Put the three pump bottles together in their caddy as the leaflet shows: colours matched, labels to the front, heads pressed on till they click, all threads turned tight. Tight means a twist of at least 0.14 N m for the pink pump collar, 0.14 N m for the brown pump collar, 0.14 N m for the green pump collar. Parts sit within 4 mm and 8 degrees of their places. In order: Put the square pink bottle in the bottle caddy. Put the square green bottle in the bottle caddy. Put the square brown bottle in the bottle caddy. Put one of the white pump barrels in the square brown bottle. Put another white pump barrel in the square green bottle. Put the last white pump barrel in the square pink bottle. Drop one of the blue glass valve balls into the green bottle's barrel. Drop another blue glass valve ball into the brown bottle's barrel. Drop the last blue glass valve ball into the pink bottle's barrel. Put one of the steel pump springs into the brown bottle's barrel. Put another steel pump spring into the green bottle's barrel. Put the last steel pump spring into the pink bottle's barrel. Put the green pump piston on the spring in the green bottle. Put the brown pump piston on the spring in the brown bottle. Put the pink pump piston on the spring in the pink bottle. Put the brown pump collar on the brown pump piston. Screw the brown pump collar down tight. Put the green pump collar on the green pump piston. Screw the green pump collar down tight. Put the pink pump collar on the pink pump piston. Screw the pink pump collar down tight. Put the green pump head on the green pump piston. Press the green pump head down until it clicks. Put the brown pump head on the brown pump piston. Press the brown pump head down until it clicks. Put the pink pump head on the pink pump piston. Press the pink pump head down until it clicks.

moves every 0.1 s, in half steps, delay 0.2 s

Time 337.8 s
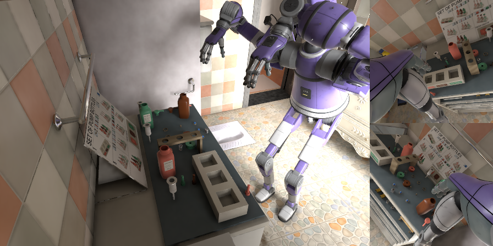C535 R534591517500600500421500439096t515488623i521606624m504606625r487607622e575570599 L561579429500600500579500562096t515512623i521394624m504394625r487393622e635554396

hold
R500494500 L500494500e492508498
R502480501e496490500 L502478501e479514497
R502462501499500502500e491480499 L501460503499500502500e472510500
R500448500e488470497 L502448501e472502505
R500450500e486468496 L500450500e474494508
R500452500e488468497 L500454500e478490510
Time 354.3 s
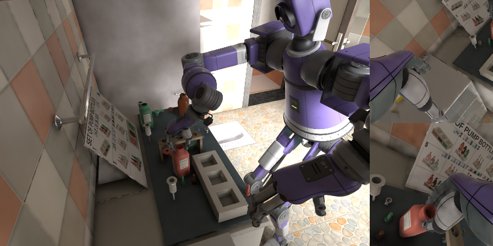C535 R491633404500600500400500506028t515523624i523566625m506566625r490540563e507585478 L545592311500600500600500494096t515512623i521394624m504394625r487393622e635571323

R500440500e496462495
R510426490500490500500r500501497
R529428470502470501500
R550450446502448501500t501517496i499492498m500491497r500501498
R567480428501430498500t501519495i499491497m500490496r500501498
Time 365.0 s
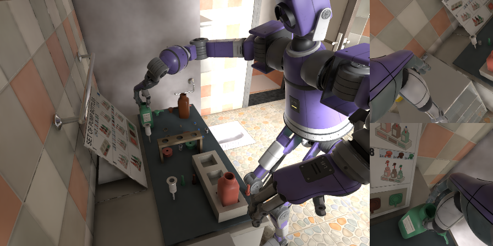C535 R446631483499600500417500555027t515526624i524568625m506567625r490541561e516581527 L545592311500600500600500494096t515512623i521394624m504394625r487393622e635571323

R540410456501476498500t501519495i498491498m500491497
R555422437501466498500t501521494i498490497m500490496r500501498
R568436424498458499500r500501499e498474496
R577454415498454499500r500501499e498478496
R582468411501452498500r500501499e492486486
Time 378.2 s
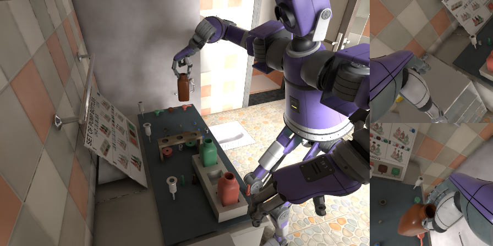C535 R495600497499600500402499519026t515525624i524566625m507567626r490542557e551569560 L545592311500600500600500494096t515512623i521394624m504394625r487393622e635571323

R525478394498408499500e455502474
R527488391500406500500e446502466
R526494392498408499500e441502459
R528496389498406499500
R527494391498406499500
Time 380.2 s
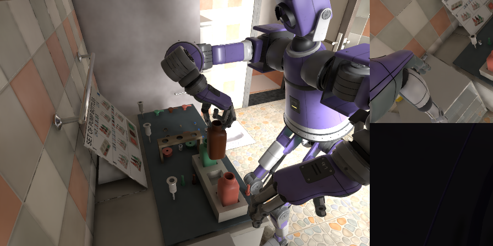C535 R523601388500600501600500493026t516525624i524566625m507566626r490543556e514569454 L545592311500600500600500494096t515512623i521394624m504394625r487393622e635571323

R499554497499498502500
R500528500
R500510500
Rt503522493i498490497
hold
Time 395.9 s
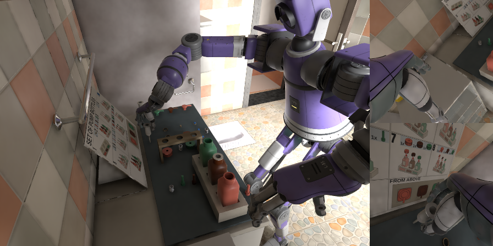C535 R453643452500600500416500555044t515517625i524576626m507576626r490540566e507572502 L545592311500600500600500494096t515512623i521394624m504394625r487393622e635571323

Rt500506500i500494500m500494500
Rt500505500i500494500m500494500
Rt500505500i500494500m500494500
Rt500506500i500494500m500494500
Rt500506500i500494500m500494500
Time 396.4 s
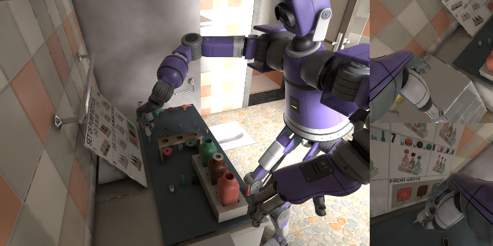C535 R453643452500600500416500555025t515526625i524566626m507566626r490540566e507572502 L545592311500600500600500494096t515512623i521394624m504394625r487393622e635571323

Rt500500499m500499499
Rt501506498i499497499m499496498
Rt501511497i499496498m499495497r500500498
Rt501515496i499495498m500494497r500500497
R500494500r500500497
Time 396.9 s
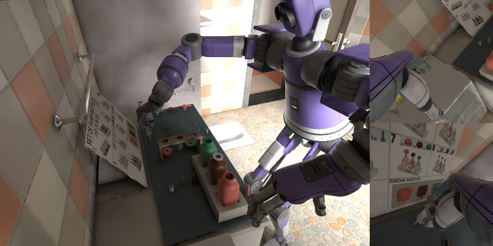C535 R453643452500600500416500555019t515528625i525561626m507562626r490540566e507572502 L545592311500600500600500494096t515512623i521394624m504394625r487393622e635571323

R500482500t501512497m500494498r500500497
R506464497500498500500i498494498r500500497
R515444490500494500500r500500497
R529428478500488500500
R549422464500480500500r500501497e507454508
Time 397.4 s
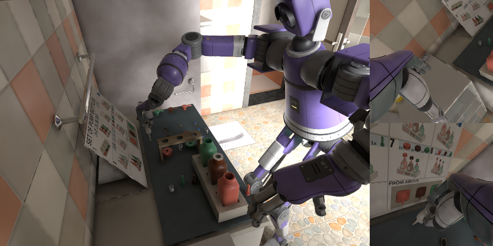C535 R453640452500600500416500555016t515530624i524561626m507562626r490540561e507570503 L545592311500600500600500494096t515512623i521394624m504394625r487393622e635571323

R567428453500474500500
R577436443502468501500
R586450439502466501500r500501499
R587456437500464500500e501470482
R588458436500464500500
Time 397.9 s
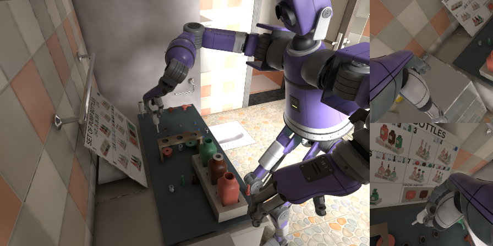C535 R468620441499600500407499537016t515530624i524561626m506562626r490541557e508561505 L545592311500600500600500494096t515512623i521394624m504394625r487393622e636570323

R588458436500464500500
R588458436500464500500
R588460436500462500500e505468456
R587460437500464500500e507466453
R588458436500464500500e508466451
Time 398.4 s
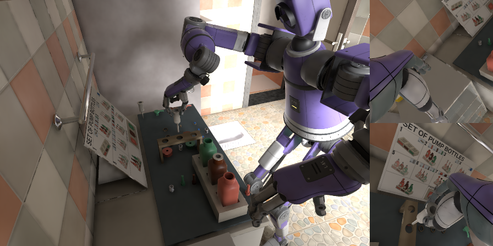C535 R489610426497600500400497508016t515530624i524561626m506562626r490542556e509553498 L545592311500600500600500494096t515512623i521394624m504394625r487393622e635571323

R584468440500466500500
R573486445500470500500
R552508463500478500500
R527524481500488500500
R507524495
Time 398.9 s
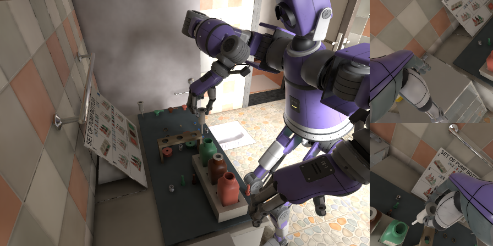C535 R514600408496600499404496473016t515530624i524561626m506562626r490542556e510546485 L545592311500600500600500494096t515512623i521394624m504394625r487393622e636571323

R500514500
R500504500498500499500
hold
hold
R500520500502500501500
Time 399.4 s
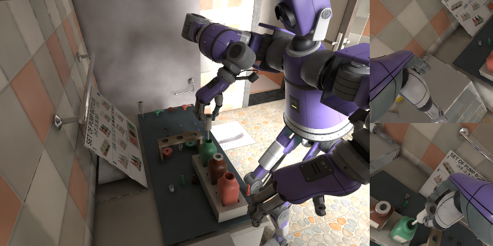C535 R517604406496600499405496468016t515530624i524561626m506562626r490542556e510548482 L545592311500600500600500494096t515512623i521394624m504394625r487393622e635571323

R501540498
R501552498501500503500e494518490
R500554500
R500548500
R500536500
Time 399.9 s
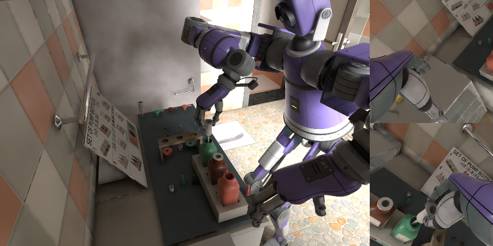C535 R517611405495600500405496468016t515530624i524561626m506562626r490542556e509551480 L545592311500600500600500494096t515512623i521394624m504394625r487393622e635571323

R500530500
R500526500
R500528500
R500524500
R500516500
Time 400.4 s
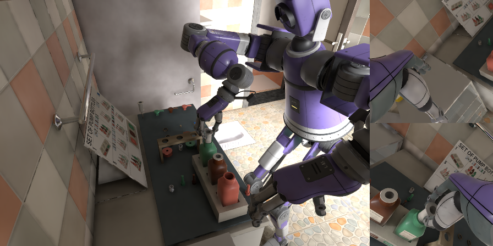C535 R517621406495600500405495468016t515530624i524561626m506562626r490542556e508557479 L545592311500600500600500494096t515512623i521394624m504394625r487393622e635571323

hold
hold
hold
Rt500506499i500497499m500497499
Rt500501500i500499500m500499500
Rt500499500i500501500m500501500
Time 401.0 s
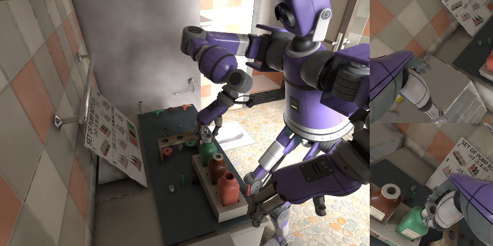C535 R517625405495600500406495468016t515530624i524561626m506562626r490542556e508559478 L545592311500600500600500494096t515512623i521394624m504394625r487393622e635571323

Rt500499500i500502500m500502500
Rt500498500i500503500m500502500
Rt500498500i500503500m500503500
Rt500492500i500509500m500509500r500499503
Rt501489500i500512500m500512500r500499505
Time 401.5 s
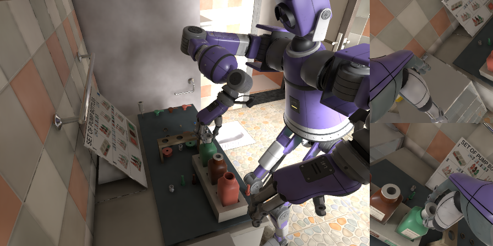C535 R517624405495600500405495468020t514528625i524563626m506564626r490542556e508559478 L545592311500600500600500494096t515512623i521394624m504394625r487393622e635571323

Rm500509499r500499505
R499496502t500496499r500499506
R496476507
R485460517500504500500e503470527
R461466547500512500500r500500501
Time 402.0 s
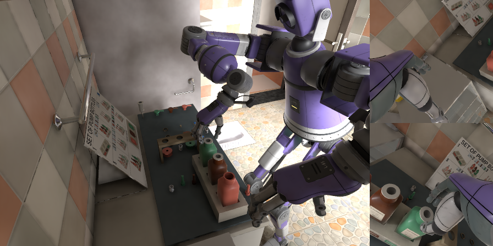C535 R517624406495600500405495468044t515517625i524576626m506576625r490541563e508559478 L545592311500600500600500494096t515512623i521394624m504394625r487393622e635571323

R438486575501520498500r500500501
R423504596499526497500
R418510601499528497500e508508606
R414514605501528498500
R417512600500528500500
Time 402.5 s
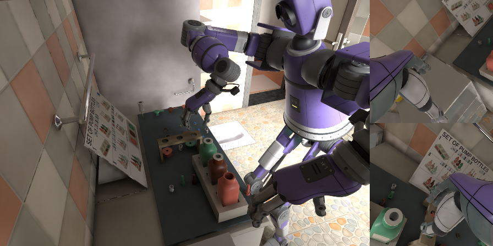C535 R505618420496600500402496480045t515517624i524577626m506576625r490540566e508557496 L545592311500600500600500494096t515512623i521394624m504394625r487393622e636570323

R417512600500528500500e524516581
R417514602501528498500e528514579
R416514604501528498500e530514568
R416516604500528500500
R417514600500526500500
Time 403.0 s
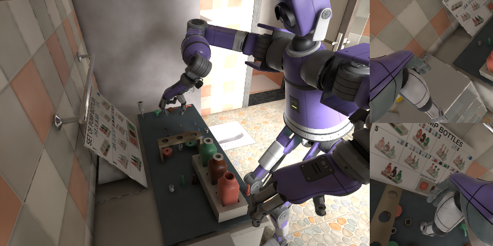C535 R483622447498600500400498506045t515517624i524577626m506576625r490540566e514561521 L545592311500600500600500494096t515512623i521394624m504394625r487393622e636571323

R415516603500528500500
R415512603500528500500e518508529
R416512601500528500500
R417512600500528500500
R419514599500528500500
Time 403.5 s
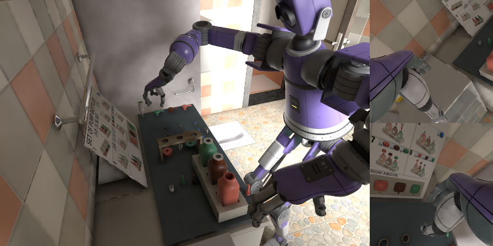C535 R460626476500600500405499532045t515517624i524577626m506576625r490540566e520565533 L545592311500600500600500494096t515512623i521394624m504394625r487393622e636571323

R424512590499524502500
R436512574499520502500e491502488
R459518546500514500500
R478520522
R493516505501502503500
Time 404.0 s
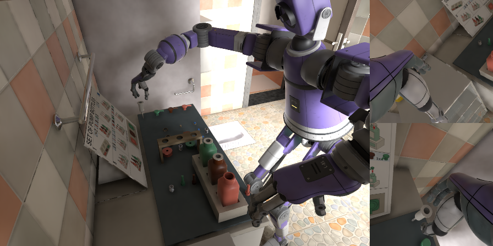C535 R440630501501600500415501553045t515517624i524577626m506576625r490540566e520568533 L545592311500600500600500494096t515512623i521394624m504394625r487393622e636571323

hold
R501500498
hold
R500502500
R500518500
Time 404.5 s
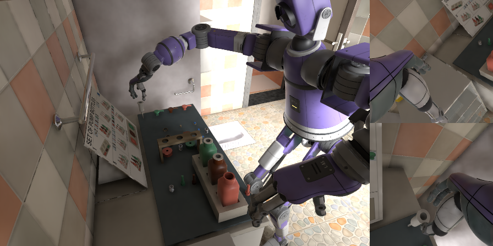C535 R437633503500600500417500555045t515517624i524577626m506576625r490540566e519568532 L545592311500600500600500494096t515512623i521394624m504394625r487393622e636571323

R500536500
R500540500
R500534500
R500526500
R500516500
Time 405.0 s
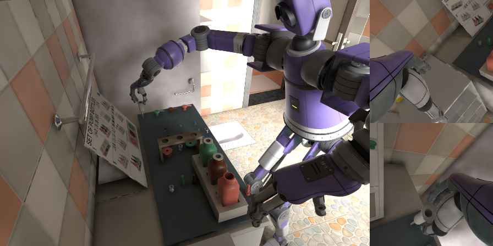C535 R437640504500600500417500555045t515517624i524577626m506576625r490540566e518571531 L545592311500600500600500494096t515512623i521394624m504394625r487393622e636571323

R500508500
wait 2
Rt500502500i500496499m500497500
Rt500505500i500494499m500495500
hold
Ri500496500m500495500
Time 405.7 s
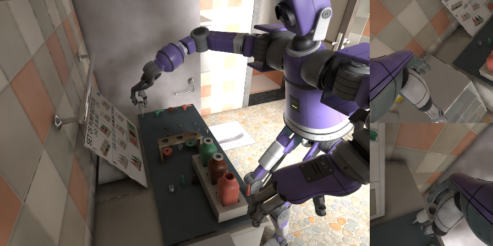C535 R437643504500600500417500555043t515517624i524576626m506576625r490540566e518572531 L545592311500600500600500494096t515512623i521394624m504394625r487393622e636571323

Rt500503500i500496500m500495500
Rm500495500
Rt500503500i500496500m500495500
Rt500503500m500495500
Rt500503500i500496500m500495500
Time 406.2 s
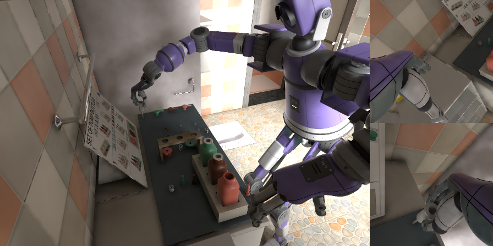C535 R437643504500600500417500555031t515522624i524568625m506568625r490540566e518572531 L545592311500600500600500494096t515512623i521394624m504394625r487393622e636571323

Rt500503500i500496500m500495500
Rt500503500i500496500m500495500
Rt500504500i500496500m500495500
Rt500499500i500496500m500499500
Rt500503500i499500500m500498499
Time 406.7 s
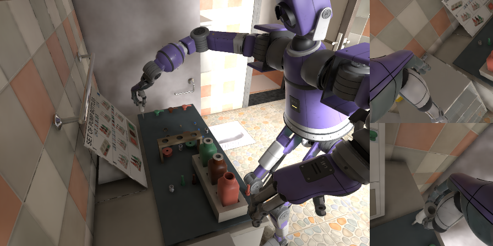C535 R437643504500600500417500555020t515526624i524562625m506560626r490540566e518572531 L545592311500600500600500494096t515512623i521394624m504394625r487393622e636571323

Rt501508498i499499499m500497498r500500498
Rt501512498i499498499m500496498r500500497
R500498500t501510498i499496499r500500497
R501486498i499494499m499494498r500500497
R503472495t500509498r500500497
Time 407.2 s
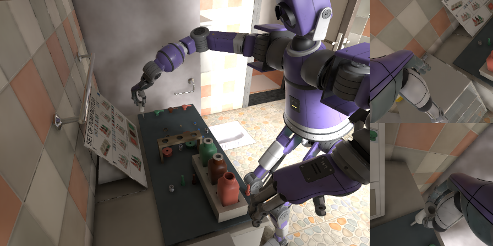C535 R437643504500600500417500555017t515528624i524562625m507559625r490540564e518572531 L545592311500600500600500494096t515512623i521394624m504394625r487393622e636571323

R509450484500496500500i499494498r500500497
R519436472500494500500r500500497e507470508
R536430447500488500500t500510497r500501497
R550438425501484498500t501511497m500494497
R559450410500480500500r500501498
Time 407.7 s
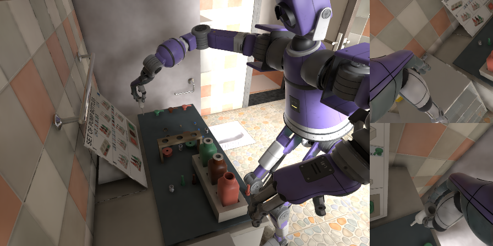C535 R439633500499600500415499553017t515528624i524561625m506558626r490540559e519568533 L545592311500600500600500494096t515512623i521394624m504394625r487393622e636571323

R563466403500478500500
R565474399500478500500e487480479
R565478399501478498500r500501499
R565478399501478498500
R565480399500478500500
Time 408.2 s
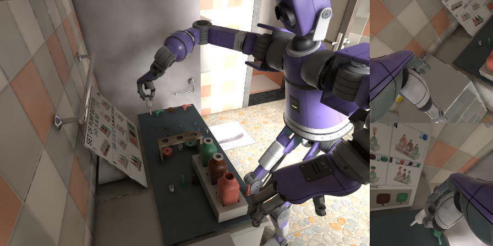C535 R454620477498600500407498537017t515528624i524561625m506558625r490542557e519563531 L545592311500600500600500494096t515512623i521394624m504394625r487393622e635571323

R565480399500478500500e478480450
R565480399498478499500e480474442
R566478398498478499500e479474437
R567480400500478500500e480476431
R565474399500476500500
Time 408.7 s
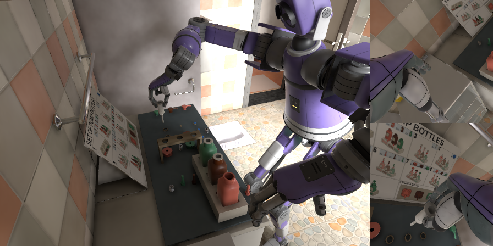C535 R470615453498600500402498520017t515528624i524561625m506558625r490543556e514558519 L545592311500600500600500494096t515512623i521394624m504394625r487393622e636571323

R564480401500478500500
R567480400500478500500
R567478400500478500500e495480414
R565478399498478499500e502474413
R566476398498476499500t500511497m500495498r500501500e508478407
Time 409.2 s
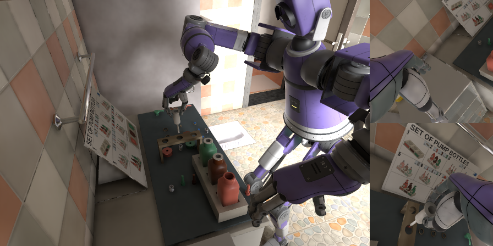C535 R490609423497600500400497497017t515528624i524561625m506558625r490543556e509553499 L545592311500600500600500494096t515512623i521394624m504394625r487393622e635571323

R566478398500476500500e511484409
R567480400499478502500e517484411
R567478400499478502500
R567478400498478499500
R564480401498478499500
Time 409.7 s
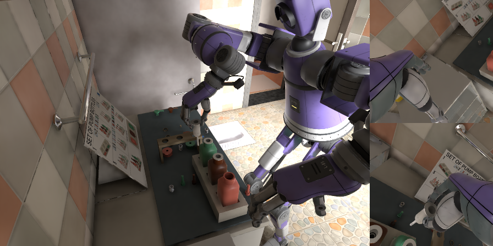C535 R508603396497600500403497476017t515528624i524561625m506558626r490544556e511547474 L545592311500600500600500494096t515512623i521394624m504394625r487393622e635571323

R562480404499478502500e537494420
R558492411499480502500
R548510426497484501500e525528438
R530526453497490501500e511540458
R510532483e499530486
